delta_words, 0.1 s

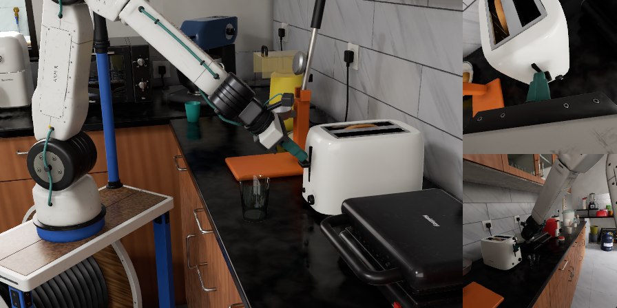R 154 420 1210, 72 68 15, 4 18 -98, 0. Camera 560, -1 32 95, 100 2 0

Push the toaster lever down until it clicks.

R left 1 down 23 away 1 tipaway 0
